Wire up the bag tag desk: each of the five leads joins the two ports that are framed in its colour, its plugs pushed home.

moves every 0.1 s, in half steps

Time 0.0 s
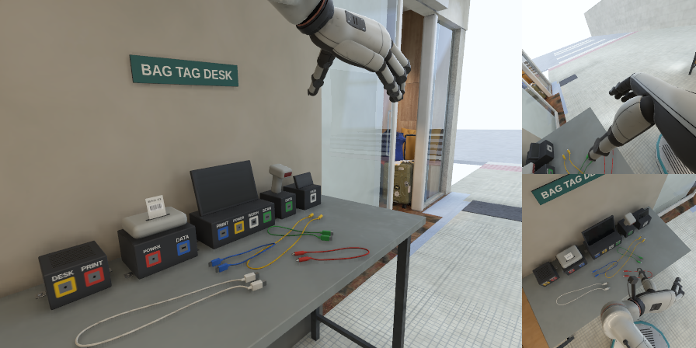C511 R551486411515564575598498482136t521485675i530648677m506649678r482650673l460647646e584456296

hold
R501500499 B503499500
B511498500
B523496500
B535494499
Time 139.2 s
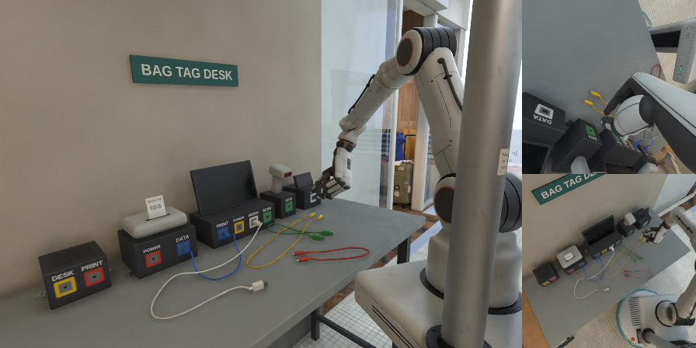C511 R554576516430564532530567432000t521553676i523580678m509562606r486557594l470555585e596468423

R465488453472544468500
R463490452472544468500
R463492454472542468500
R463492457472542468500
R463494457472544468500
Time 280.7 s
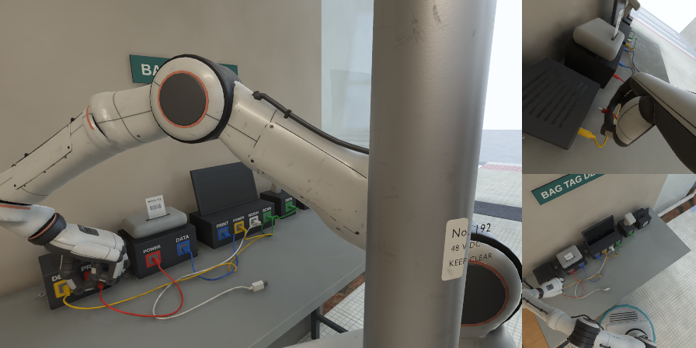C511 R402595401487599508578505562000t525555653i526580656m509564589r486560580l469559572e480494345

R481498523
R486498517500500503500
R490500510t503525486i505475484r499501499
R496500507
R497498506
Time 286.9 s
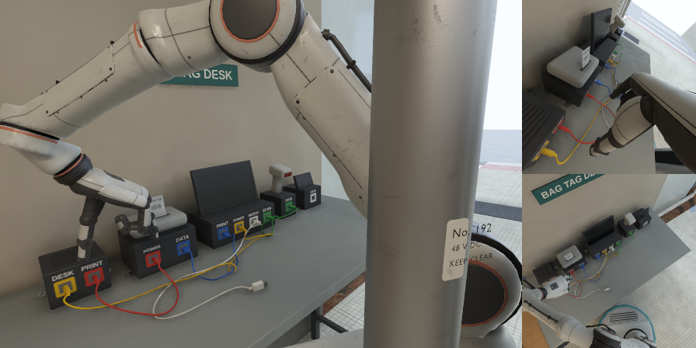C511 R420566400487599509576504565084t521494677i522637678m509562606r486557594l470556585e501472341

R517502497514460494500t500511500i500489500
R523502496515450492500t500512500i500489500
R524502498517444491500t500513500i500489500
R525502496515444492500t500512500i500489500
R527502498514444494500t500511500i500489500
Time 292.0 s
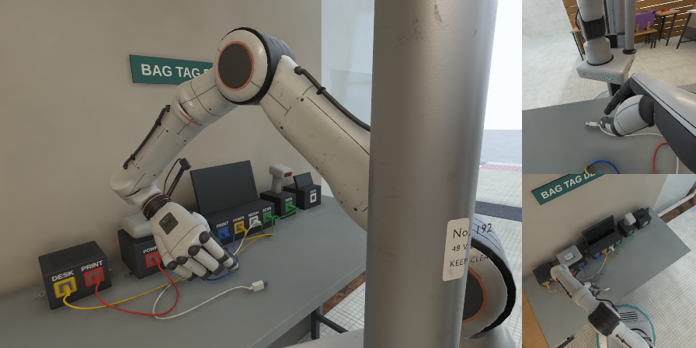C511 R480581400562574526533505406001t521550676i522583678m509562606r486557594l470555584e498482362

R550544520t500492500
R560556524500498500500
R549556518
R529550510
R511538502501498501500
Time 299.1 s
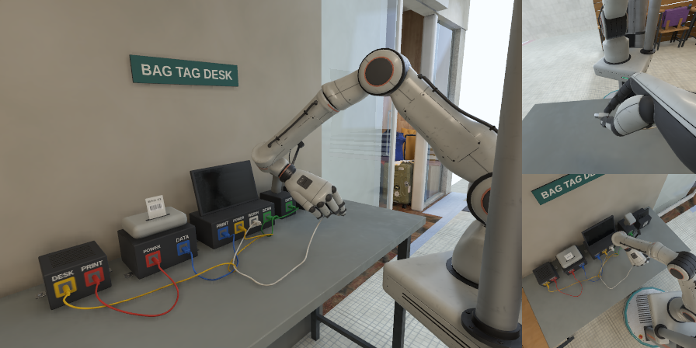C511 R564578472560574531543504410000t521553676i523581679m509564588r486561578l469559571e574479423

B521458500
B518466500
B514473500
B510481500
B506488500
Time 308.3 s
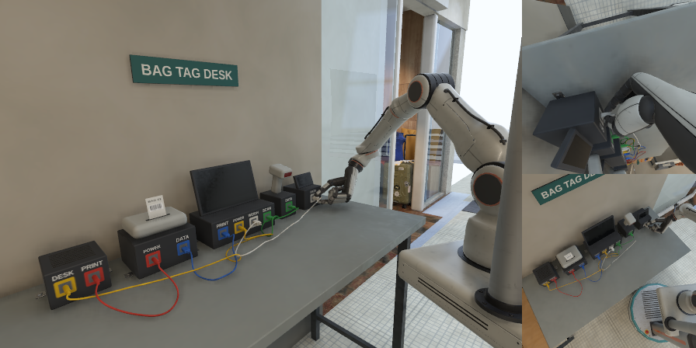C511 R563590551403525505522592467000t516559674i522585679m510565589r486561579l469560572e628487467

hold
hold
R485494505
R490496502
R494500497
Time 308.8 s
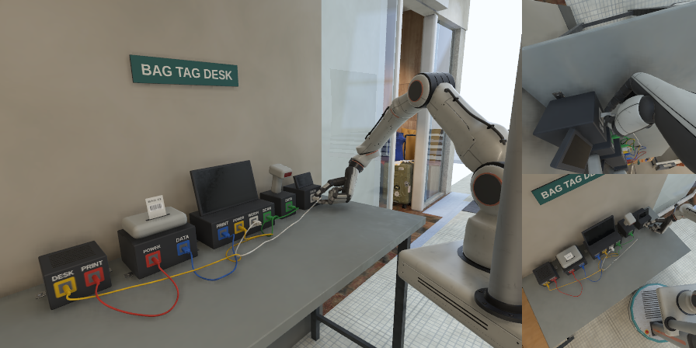C511 R563591551403524505521592467000t516558674i522584679m510565589r486561579l469560572e628487467

R497502494t507525490i506467487
R497500494t502509497i502489497
R498500493t499500500i500501500l500500501
R501500493t500500499i500502500l500500501
R504500493t500499499l501500500
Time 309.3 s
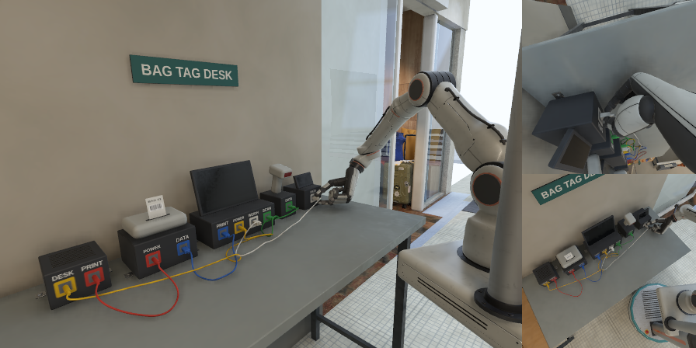C511 R564591550403524506520592468000t516556674i522587679m510565589r486561579l468560572e628486467

R511500491t500499499i499502499l501500500
R518500492t501494500i499504499m500499502r500499502l501499501
R518498495t503490502i499505499m500496506l500500504
R517496497t504491502i500502499m500496508r500497509l500498506
R527488498t503494502i500499500m499499510r500498506l501497509
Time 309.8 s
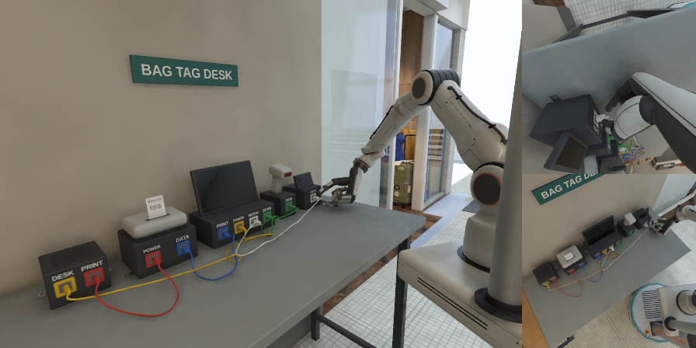C511 R568590549403524506520592467008t519546676i522591678m510560596r486558585l468558577e630485466

R544476492t502500501i500497500m499501511r500498511l502497509
R557456471t502503501i501491500
R565440448499498499500t501504501i500494500
R563432439t501504500i501495500
R555436439t500505500i500496500
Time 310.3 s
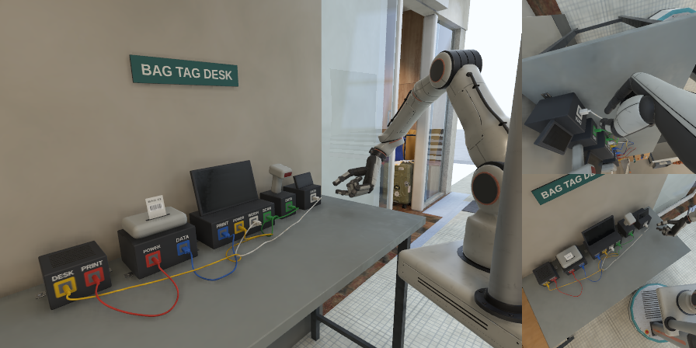C511 R584576538403524506521592467002t521549677i523583678m509562605r486557594l470556585e636474455

R538454454t501509497i502491497m500500499r500500499l500500499
R523474472t500501500i500498500m500500501r500500501l500499500
R508490488t501506498i501494498m500500499r500500499l500500499
Rt501514495i502486495m500500496r500501496l501501497
Rt500499500i499500500m500501500r500501500l501500500
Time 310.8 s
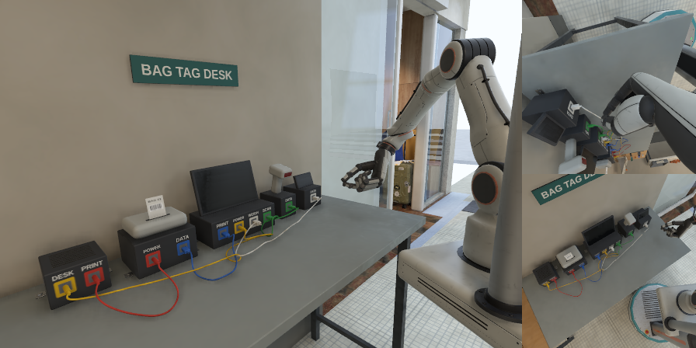C511 R588571533403524506521592467000t522558674i524574676m509562603r486557591l470556582e638469447

Rt500499500i500501500m500500496r500501496l501501497
R499500499t499495502i499506502m500500503r500500503l500499502
R496496493t500501500i500499500m500500501r500500501l500500501
R491488486t501508498i501492498m500500499r500500499l500500499
R481470471t500499501i500502501m500500501r500500501l500500501
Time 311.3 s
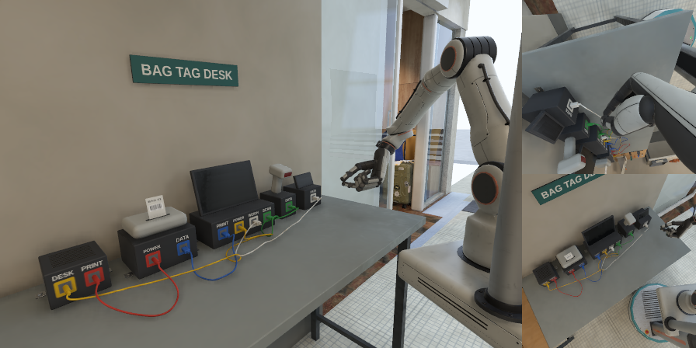C511 R586569531403524505521592467000t522557675i524575677m509562603r486558591l470556582e638468446

R473458461
R476464464i499505501
R487478476m500500501
R494492489
hold
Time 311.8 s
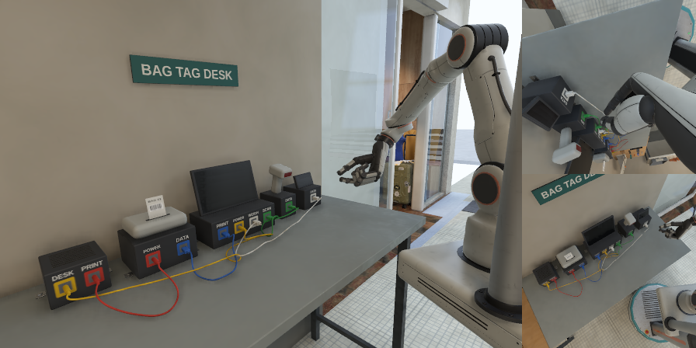C511 R582562525403524506521592467000t521553677i523580678m509562605r486557593l469556584e636464437

hold
hold
Rt500498500i500504501
Rt499484503i498520504
Rt499460504i497544504
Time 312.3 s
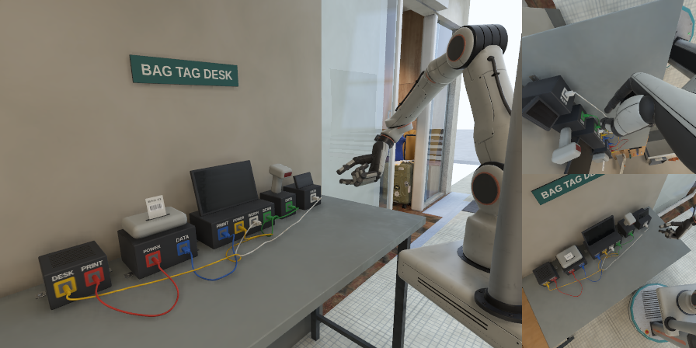C511 R582562525403524505521592467004t521549678i522586680m509562605r486557593l469556584e636464437

Rt500443500i498554499
Rt501451496i500547494
Rt501469494i501526494
hold
Ri501504499
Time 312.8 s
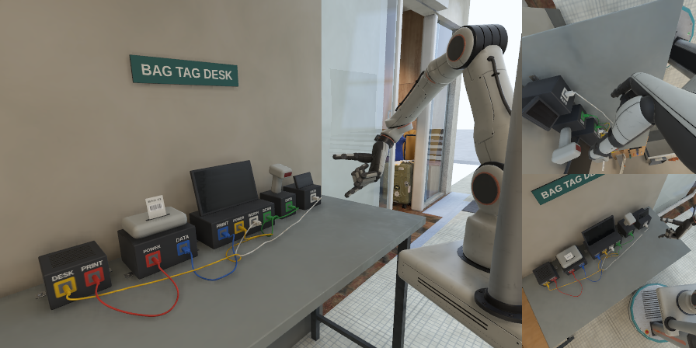C511 R582562525403524505521592467097t521485675i521645677m509562605r486557593l469556584e636464437

hold
hold
hold
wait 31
R498500496496508499500t500510501i500496501
R494502492492518500500t500515502i500491502
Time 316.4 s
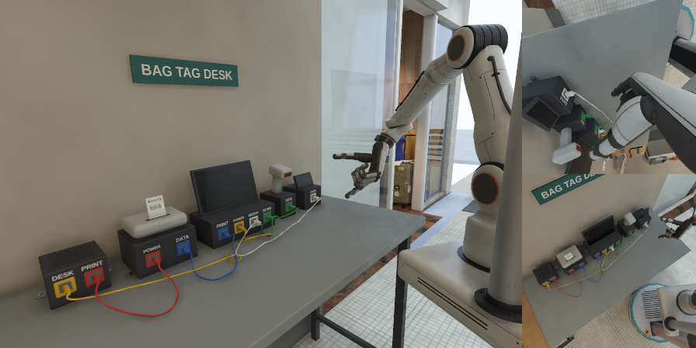C511 R582562524403525507521592466097t521487675i522647677m509562605r486557593l469556584e636463437

R487504482486534503500t500516501i500488501
R482504478480546503500t500513500i500486500
R478504474475554504500t500512500i500488500
R475506471473558505500t500513500i500487500
R472506468473558505500t500514500i500486500
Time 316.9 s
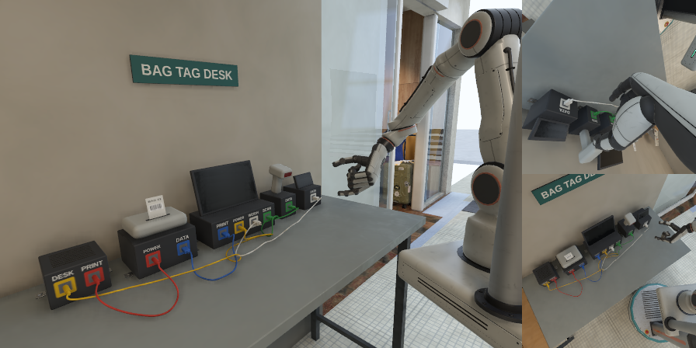C511 R577564521414526543498583444063t522510677i522626678m509562605r486557593l469556584e635459423

R471506470472558507500t500511497i499487500
R469506471472558509500t500509494i500488492
R468506473473556511500t500508488i500488485
R465504473472556512500t501508484i502488480
R465504473471554514500t500503492i502489487
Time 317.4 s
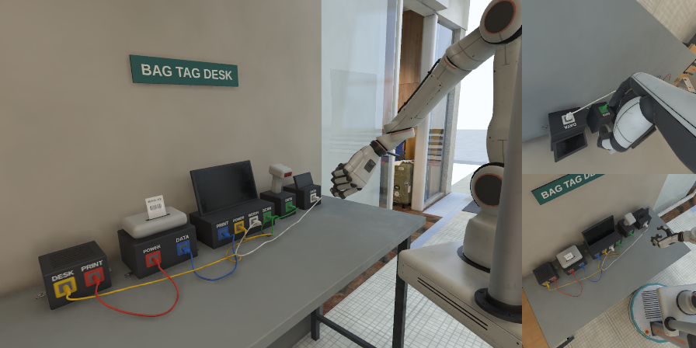C511 R570566515445537575457565437034t522528664i522603663m509562605r486557593l469556584e635456407

R462506473471554516500t501505490i502490494
R462506476474554516500t501509494i501490499
R462504476472554518500t502512495i502488500
R462504476471552519500i501488500
R463504479472554521500t501505500i501494500
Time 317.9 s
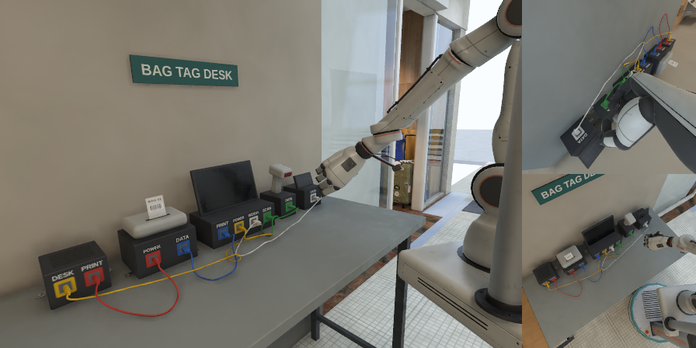C511 R562569509482553583420540456013t524540655i525586657m509562605r486557593l469556585e637455400

R463504481472554521500t500505500i500495500
R465502481474552522500t500508500
R467502483475550523500t500510499
R470500485478548523500t500501498i501495498
R474500490484540520500t501506496i502489495m500500497r500500497l501500497
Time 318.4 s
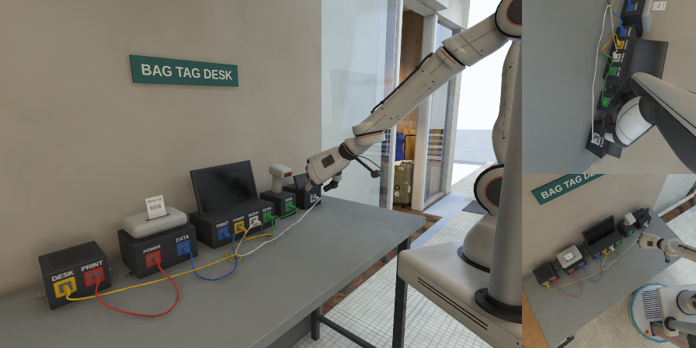C511 R555572503509572569401516497000t524550654i526581657m509562605r486557593l469556585e635455401

R481498491488532516500t500502500i500499499m500500501r500500501l501500500
R490498493492518509500i499503501m500500501r500500501
hold
Rt500501501
hold
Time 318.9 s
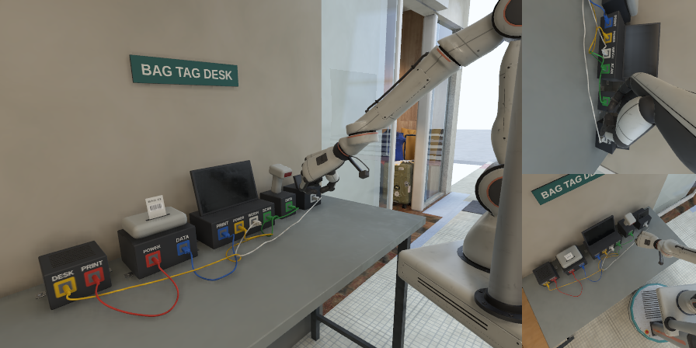C511 R552572502514577562401509511000t524552654i526580656m509562605r486557594l470556584e634455402

hold
hold
R501500501
hold
R501500501
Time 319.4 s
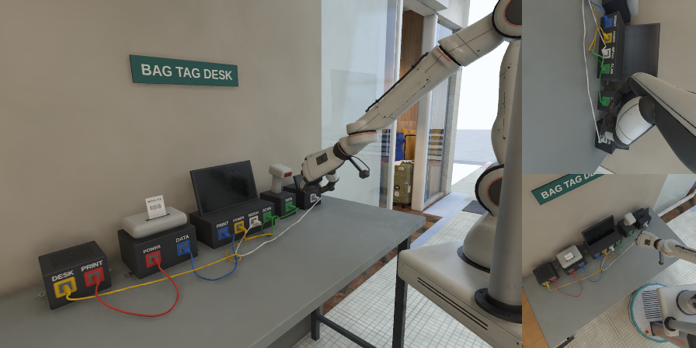C511 R552572502514577563401509511000t525553655i526580656m509562605r486557594l470556584e634455402

hold
hold
R493500496495516506500i501501500m499500500
R486502492489530514500
R483504489488536519500
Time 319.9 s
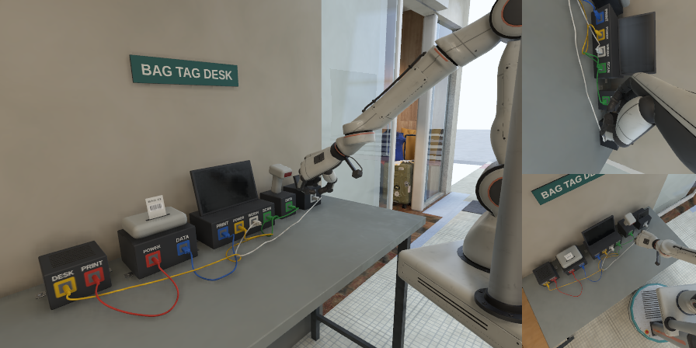C511 R551572501517580558402505522000t525553655i527581656m508562605r486557594l470556584e633456403

R480504489486544520500i499500500
R474504487485552525500
R474506484485558527500
R475504485487556526500
R475506485487556526500
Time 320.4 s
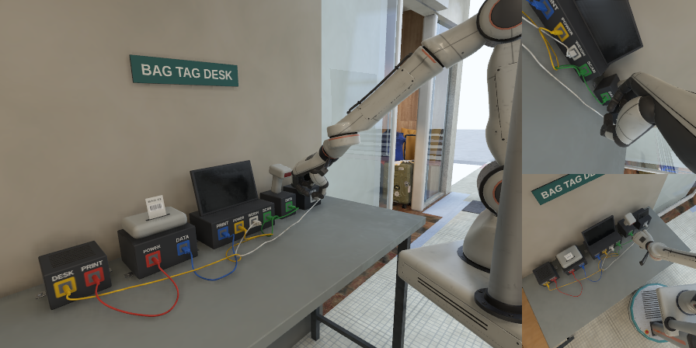C511 R545574496521591536425491565000t525553655i526581656m508562605r486557594l470556584e628456406

R475508485488558527500
R480508484490558526500i501500500
R480508484490558526500
R480508484491558524500
R480508484492560523500
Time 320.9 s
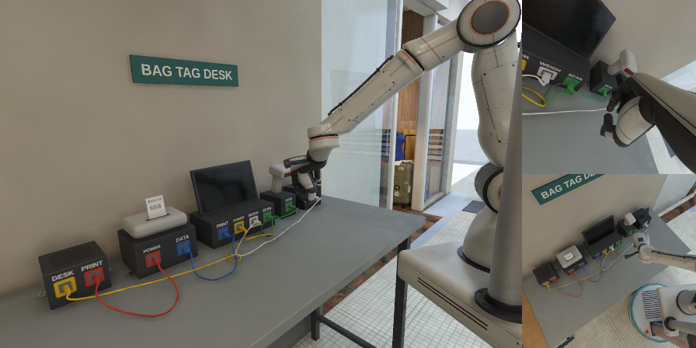C511 R537576491510598515481487597000t525553655i527581656m508562605r486557594l470556584e619458409

R481508485494558521500
R481508485495560523500i499500500
R481510482497562524500
R481510482498560523500
R481510482498560520500
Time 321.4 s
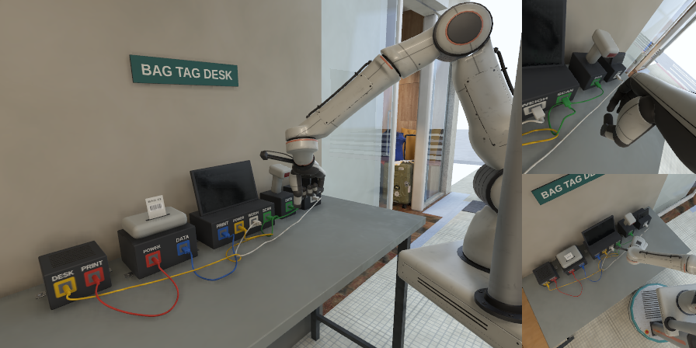C511 R531579486494599511540492592000t525553655i526581656m508562605r486557594l470556584e607461412

R481508482499560518500
R484508482501560517500
R484510482501554517500
R487508488500540511500
R493504493502526507500
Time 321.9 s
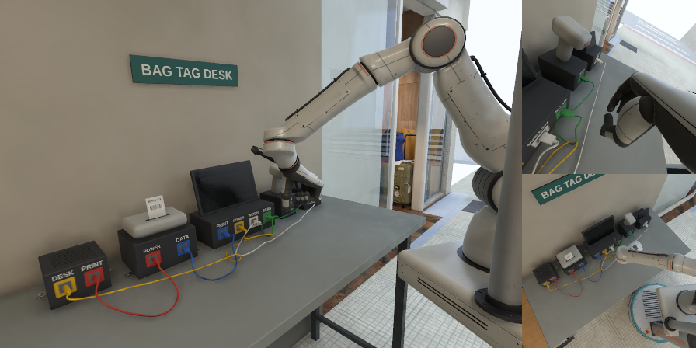C511 R526580482487598517578499562000t525553655i526581656m508562605r486557594l470556584e596467415

R497502497500512503500
R500500500499502501500
hold
hold
hold
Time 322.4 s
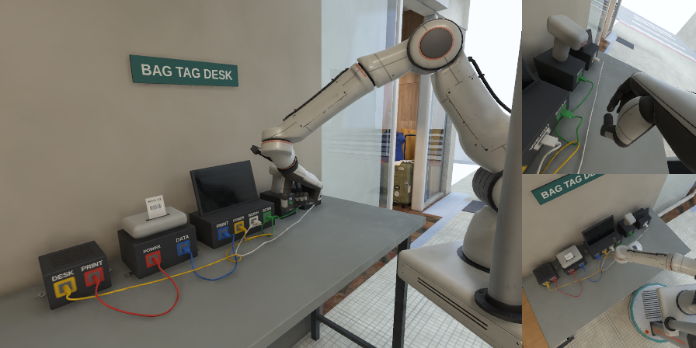C511 R526580482487598517580500560000t525553655i526581656m508562605r486557594l470556584e595467415

Ri501500500 B497506500
B491517500
B484530500
B479539500
B475547500
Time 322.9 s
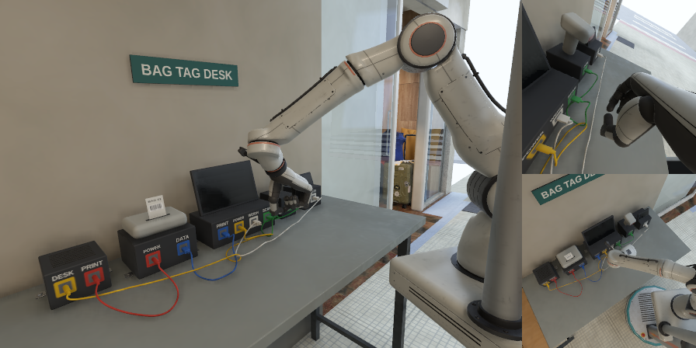C511 R514580471486598517580501560000t525553655i527581656m508562605r486557594l470556584e585467407

Ri499500500 B472552500
B472553499
B473551499
B475546500
B480536500
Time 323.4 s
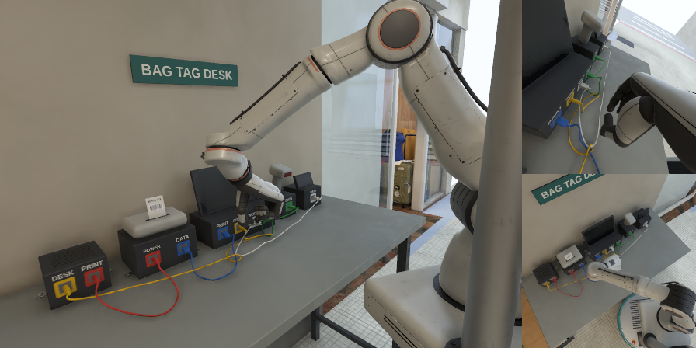C511 R491580451487598518580500560000t525553655i526581656m508562605r486557594l470556584e562467386

B486527500
B493515500
hold
hold
hold
